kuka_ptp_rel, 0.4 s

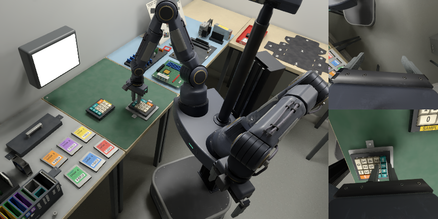R joints 0 24 -30 130 -17 21 136, 305 -329 56, 0 0 -100, 54 -84 0, 24. L joints 16 -5 -3 92 -19 87 -19, 327 412 357, 0 0 -100, 0 100 0, 110. Torso joints 550. Base. Camera 707 623 1054, -37 -60 -71, -90 42 11

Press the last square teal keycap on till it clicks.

R: PTP_REL {A1 1.63, A2 2.52, A3 0.66, A4 0.19, A5 0.62, A6 -3.31, A7 -0.67}
R: GRIP(7.4)
L: PTP_REL {A1 -0.03, A2 0.04, A3 0.04, A4 -0.04, A5 -0.02, A6 0.03, A7 0.07}
